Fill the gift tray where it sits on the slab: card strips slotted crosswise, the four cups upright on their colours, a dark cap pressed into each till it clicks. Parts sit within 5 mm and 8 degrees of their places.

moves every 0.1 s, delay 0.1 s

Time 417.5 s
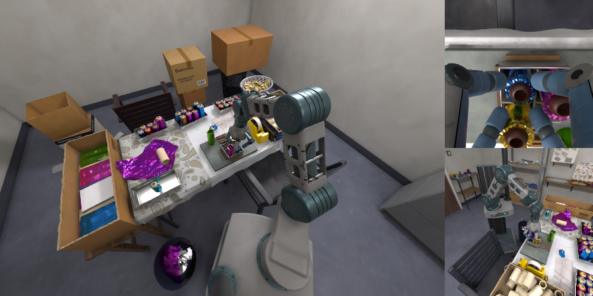C554 R521662376500600500404500527045t500468658i532500657m500532657r468500657e546556323 E519554

R500508500
R500504500
hold
hold
hold
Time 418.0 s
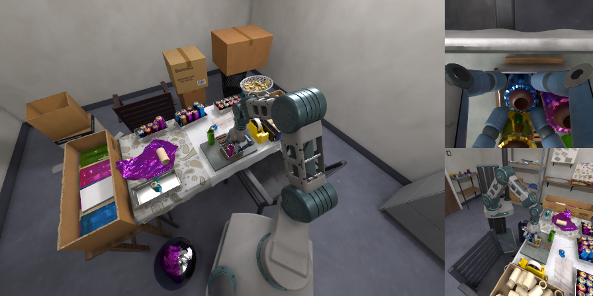C554 R521665376500600500404500527045t500467658i532500657m500532657r467500657e546557324 E519554

Rt500511500i489500500m500490500r511500500
Rt500504498i495500498m500494498r505500498
Rt500509496i486500495m500486495r514500495
Rt500513494i480500491m500479490r520500491
Rt500514495i479500491m500479491r521500491
Rt500507498i489500495m500488495r512500495
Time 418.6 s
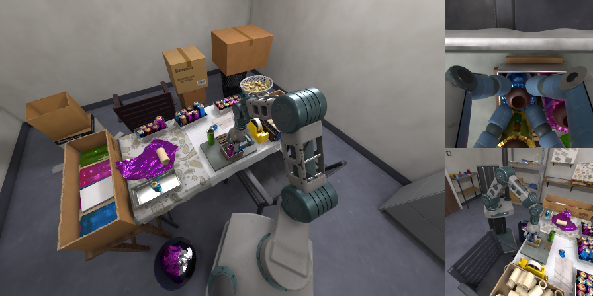C554 R521664377500600500404500527019t500480654i519500654m500519654r481500654e546557324 E519554

Rt500505498i490500495m500490495
R501502500i489500495m500489495r511500495
R502501500t500506497i488500494m500488494r512500494
R503501501t500507497i487500493m500487493r513500493
R503502501i486500493m500486493r514500493
R502503501
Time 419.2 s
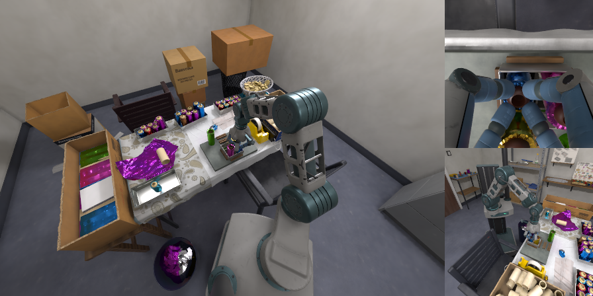C554 R522664377500600500404500527019t500480654i519500654m500519654r481500654e546557324 E519554

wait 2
Rt500505497i489500494m500489494r511500494
Rt500498501i499500499m500499499r501500499
Rt500489503i511500503m500511503r490500503
R501503500t500486504i515500504m500515504r485500504
Rt500485504i516500504m500517504r484500504
Rt500493501i512500502m500513502r488500502
Rt500499500i504500501m500505501r496500501
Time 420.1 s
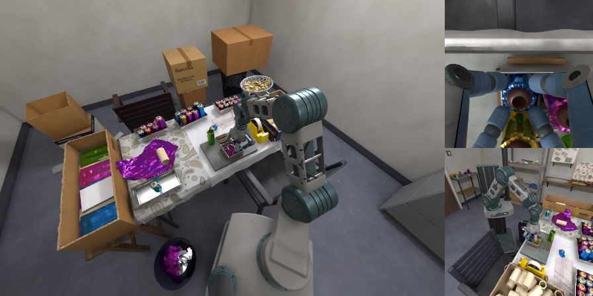C554 R522665377500600500404500527048t500466658i533500658m500533657r467500658e546557324 E519554

Ri499500500r499500500
R500495500r502500500
R500486500m500499500
R499473501
R498461501
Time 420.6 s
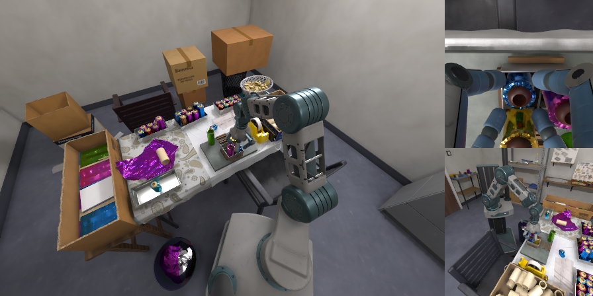C554 R522661377500600500404500527051t500466658i534500658m500536658r466500658e547555321 E519554

R489462505m500499500
R475473511
R460486518
R451494522
R447497523
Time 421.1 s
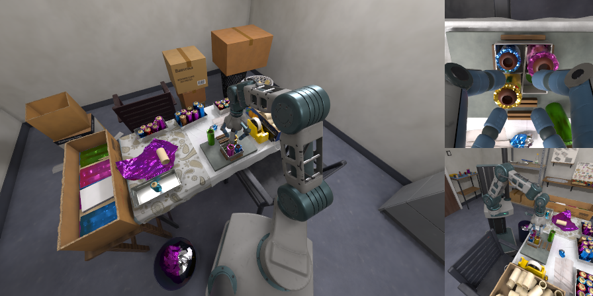C554 R510647382500600500404500527049t500466658i534500658m500535658r466500658e539556324 E519554

R446498523
R450498522
R456498520
R468501515
R482506508
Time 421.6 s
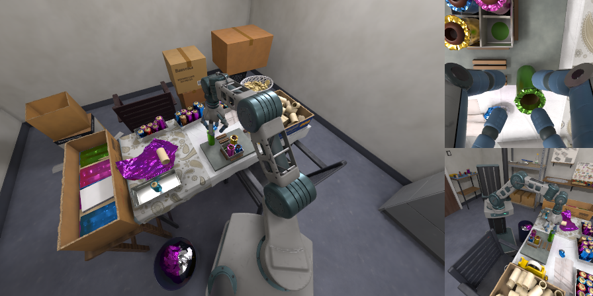C554 R485646393501600499404501527049t500466658i534500658m500535658r466500658e520568334 E519554

R494508503
hold
hold
hold
hold
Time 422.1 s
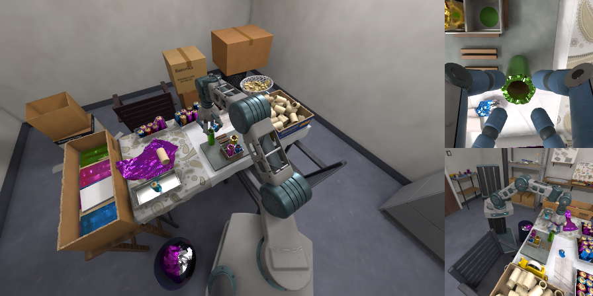C554 R482648395500600500404500527049t500466658i534500658m500535658r466500658e519569335 E519554

R500507500t500496500i503500500m500503500r497500500
R500514500
R501518500t500497500
R501516500
R501510500
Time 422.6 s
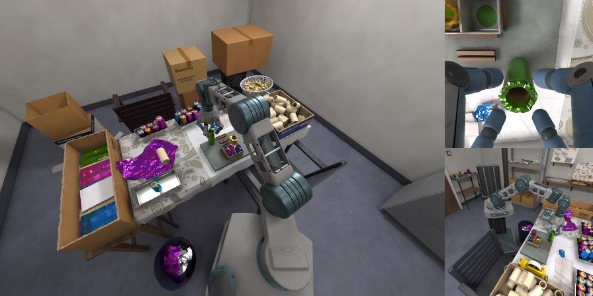C554 R482654395500600500404500527056t500462658i537500658m500537658r463500658e518571336 E519554

R500503500
hold
hold
hold
Rt500512500i487500500m500487500r513500500
Rt500513500
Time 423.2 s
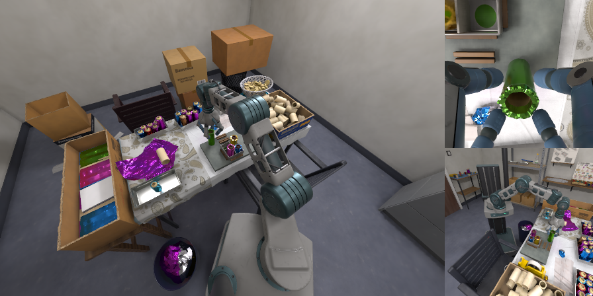C554 R482655395500600500404500527051t500465658i535500658m500535658r465500658e518571336 E519554

Rt500509499i491500499m500491499r509500499
Rt500505498i492500497m500492497r508500497
Rt500510495i483500492m500484492r517500492
Rt500515493i476500488m500476488r524500488
hold
hold
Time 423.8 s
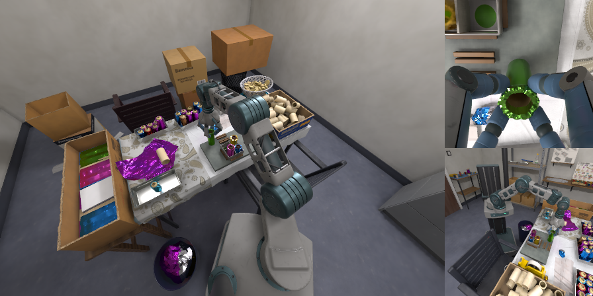C554 R482655395500600500404500527036t500473657i527500658m500528657r473500658e518571336 E519554

R500496500
R501490499
R507482496
R517476490
R527475484
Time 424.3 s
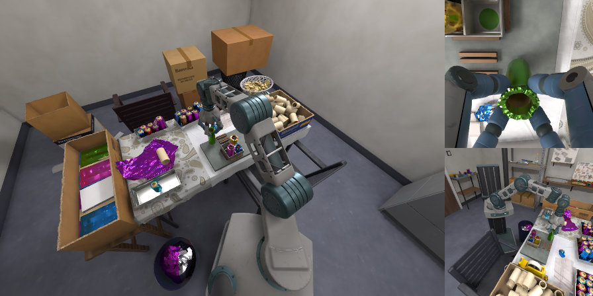C554 R485649393500600500404500527036t500473657i527500658m500528657r473500658e522567333 E519554

R535479479
R536484478
R534487479
R526491484
R517498490
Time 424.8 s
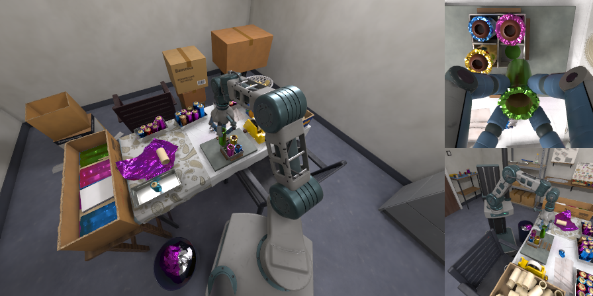C554 R502640383500600501404500527036t500473657i527500658m500528657r473500658e536555322 E519554

R508502495
hold
hold
R501500500
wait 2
R500504500
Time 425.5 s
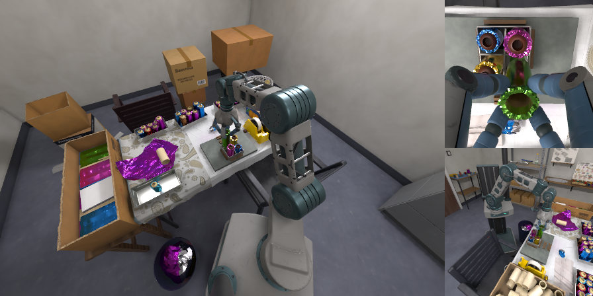C554 R504641381500600500404500527036t500473657i527500658m500528657r473500658e537554321 E519554

R501508500
R503511499
R505511498
R504514499
R501517500
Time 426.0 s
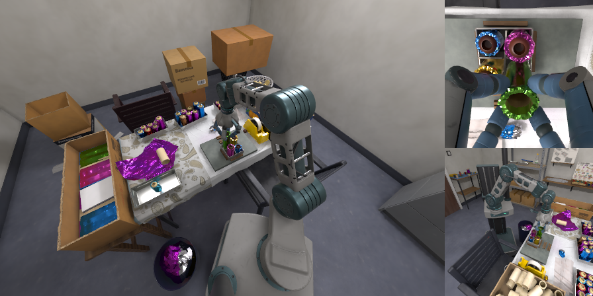C554 R505646381500600500404500527036t500473657i527500658m500528657r473500658e538555322 E519554

R499518500
R499517500
R499512500
R499506500
R500502499
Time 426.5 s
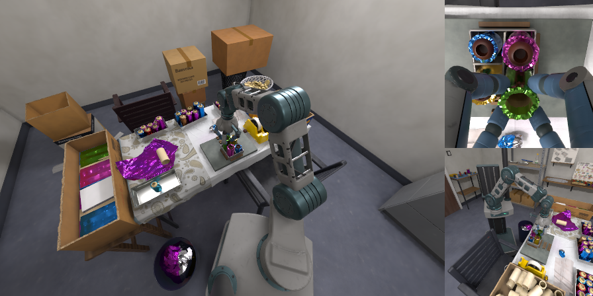C554 R505654381500600500404500527036t500473657i527500658m500528657r473500658e536557325 E519554

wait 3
R500500500t500507497i488500495m500488495r512500495
Rt500499500i500500501m500501500r501500500
Rt500498500i502500500m500502500r498500500
Rt500496500i504500500m500504500r496500500
Rt500495500i505500499m500505500r494500500
Rt500495500i505500499r495500499
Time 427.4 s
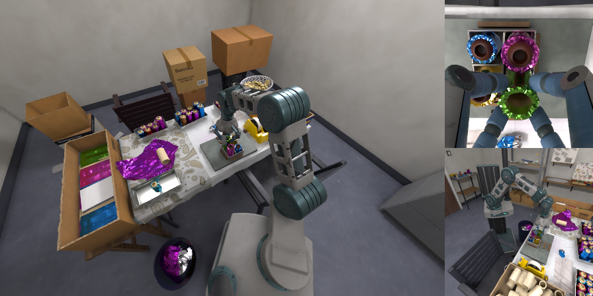C554 R505654381500600500404500527043t500469657i531500658m500531658r469500658e536557325 E519554

Rt500498500i503500500r497500500
Ri501500500
R500495500
R500486500
R501476501500502500500
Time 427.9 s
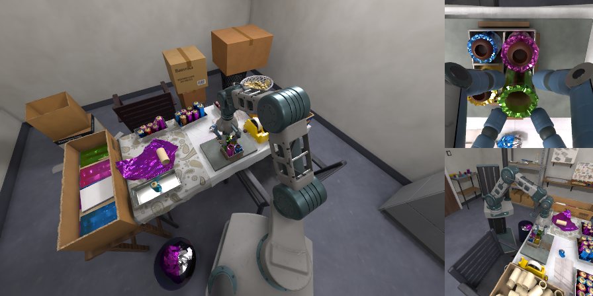C554 R505652381500600500404500527049t500466657i534500658m500534658r465500658e537557324 E519554

R504468504499506500500r501500500
R507472507498511499500
R510485510498515498500e503505507
R511499512497518498500e501509512
R512507513497519498500
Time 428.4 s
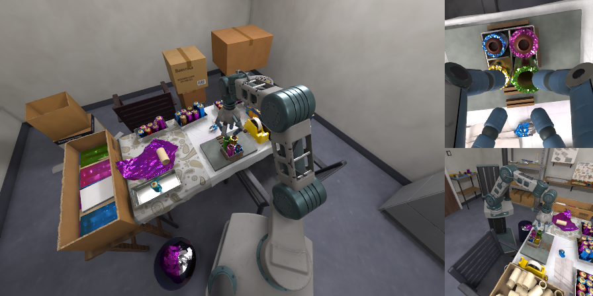C554 R509642385502600497411503546049t500466657i534500658m500534658r466500658e538557325 E519554

R511511513497519498500
R512512512497519498500
R513511512498519499500
R512511513498518498500
R511511513497518498500
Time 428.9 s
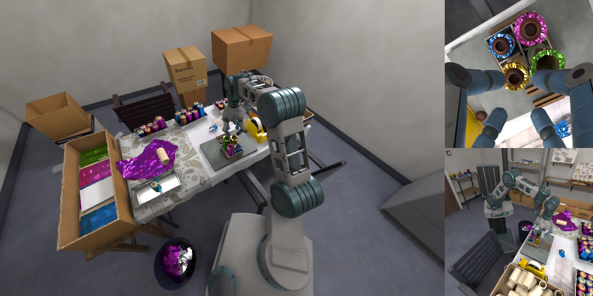C554 R515647391503600491433509573049t500466657i534500658m500534658r466500658e538562333 E519554

R512511512497519498500
R512511512498519498500
R512511512498519498500
R511511513498518499500
R512511512497518499500
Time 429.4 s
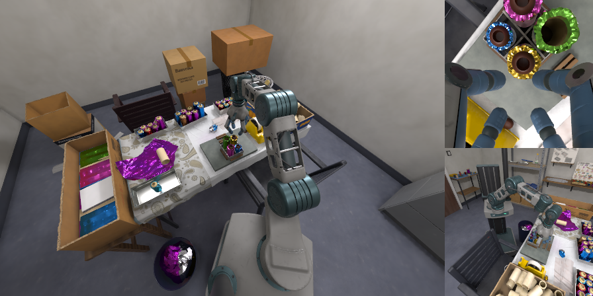C554 R521653398502599485462515591049t500466657i534500658m500534658r466500658e538569341 E519554

R513511512497519498500
R512511512497519498500
R512511513498519498500
R512511513498519498500
R512513512498518498500
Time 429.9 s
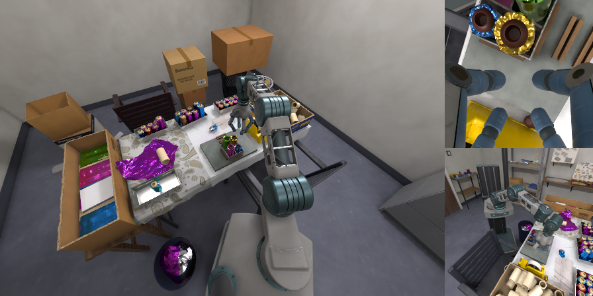C554 R527659404499598479495521598049t500466657i534500658m500534658r466500658e540580349 E519554

R511518511498517498500
R510522508499514499500e499537511
R505523505499507500500e502533507
R501518502
R501508501500500500500
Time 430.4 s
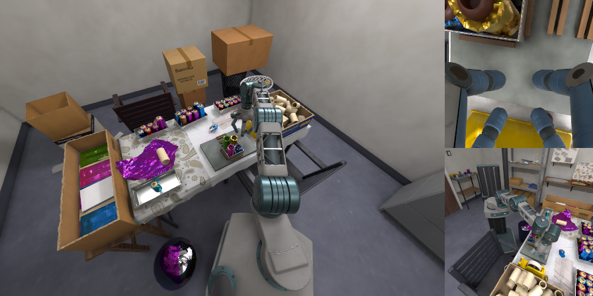C554 R531669407497597477514523596049t500466657i534500658m500534658r466500658e541595353 E519554

hold
hold
hold
Rt500510500i493500501m500509500r507500501
R500500500t500509502i494500501m500516502r506500501
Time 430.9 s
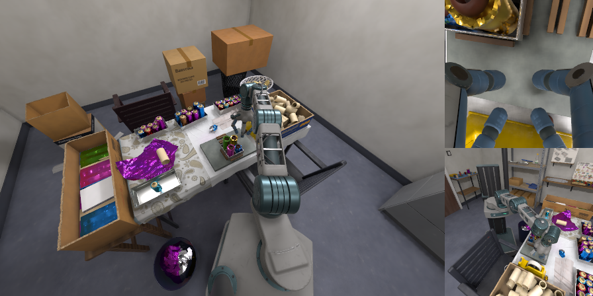C554 R531670408497597477514523596049t500468657i533500658m500536658r467500658e541596353 E519554

Rt500510502i494500501m500516502r506500501
Rt500511500i494500501m500516502r507500501
Ri493500501m500516501r507500500
Ri492500500m500516500r509500499
Ri491500498m500515499r508500498
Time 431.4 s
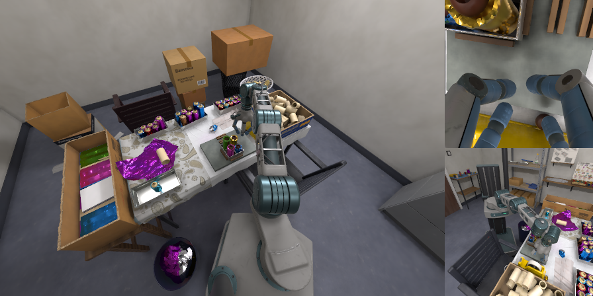C554 R531670408497597477514523596058t500484658i523500659m500561660r478500659e541596353 E519554

Ri493500498m500512499
Rm500508500
Rm500506501
Rm500505501r501500500
Rm500505500
Rm500507500
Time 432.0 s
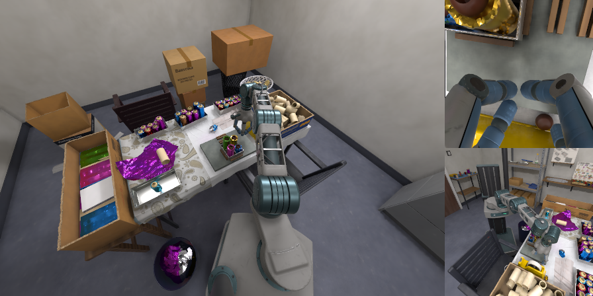C554 R531670408497597477514523596073t500484658i516500657m500576660r484500658e541596353 E519554

Rm500507499
Rm500506499
Rm500506499
Rm500505499
Rm500505499
